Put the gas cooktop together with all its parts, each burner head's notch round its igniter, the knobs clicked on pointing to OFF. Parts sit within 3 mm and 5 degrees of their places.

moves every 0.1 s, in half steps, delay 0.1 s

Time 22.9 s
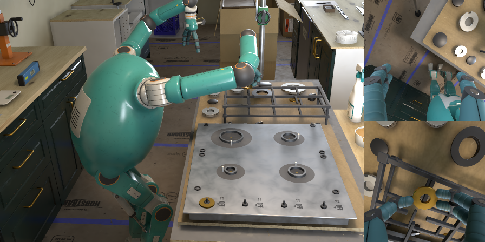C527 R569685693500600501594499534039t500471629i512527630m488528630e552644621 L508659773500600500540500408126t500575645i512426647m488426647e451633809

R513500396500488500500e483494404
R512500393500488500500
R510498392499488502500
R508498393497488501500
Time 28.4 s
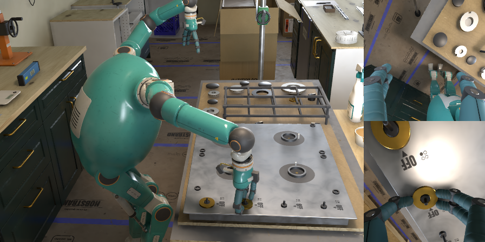C527 R539700504507600506545492589040t500471630i512528631m488528631e481637551 L508659773500600500540500408126t500575645i512426647m488426647e451634809

R500480500t500496500i500504501m500504501
R500464500
R500454500
R500456500i500501500m500501500
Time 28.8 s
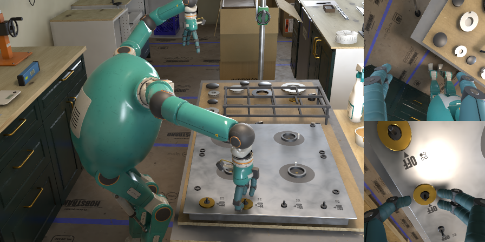C527 R539695504507600506545492589047t500467630i512531631m488532632e481635551 L508659773500600500540500408126t500575645i512426647m488426647e451634809

R501474498
hold
hold
hold
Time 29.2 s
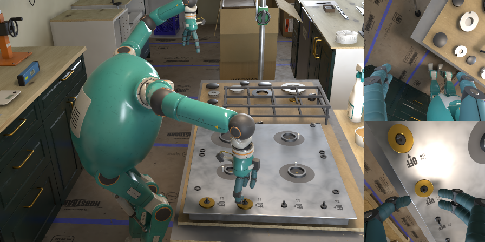C527 R539690503507600506545492589048t500467630i512532631m488533632e481635552 L508659773500600500540500408126t500575645i512426647m488426647e451634809

Rt500499501i500501500
Rt500495506i500506505m500505505
Rt500484513i500518513m500518513
Rt500470515i500532515m500532515
Rt500469510i500534509m500534509
